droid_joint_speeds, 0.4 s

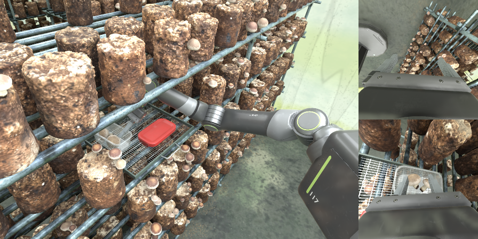R joints 49 47 65 64 -80 -67, 723 -441 1260, 63 33 -70, 74 -53 42, 53. L joints 41 23 75 -133 103 -102, 638 246 1095, 15 -41 -90, 89 -35 30, 110. Torso joints 901. Camera 618 259 1850, -15 -77 -61, -99 14 7

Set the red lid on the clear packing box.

[-0.38, 0.19, 0.60, 0.24, 0.40, 0.74, 0.52, 0.00, 0.00, -0.01, 0.00, 0.00, 0.00, 0.00, 0.000]
